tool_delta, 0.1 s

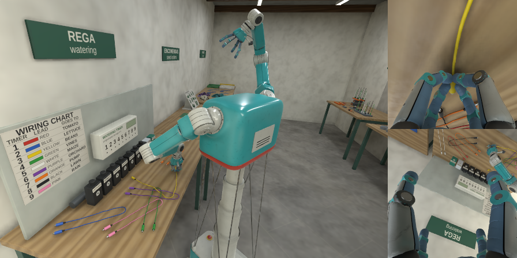R 210 -41 1281, -59 77 23, -53 -15 -84, 126, tips 0 -73 123, 72 0 123, 0 72 123, -72 0 123. L -90 762 1151, -5 97 24, -50 18 -85, 9, tips 0 9 119, 8 0 121, 0 -13 123, -14 0 123. Base. Camera 777, 2 36 93, 100 -5 0

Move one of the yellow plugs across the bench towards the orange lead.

R500500500 L498500496500500500538t500523504i525500502m500481500r482500500 B500500500
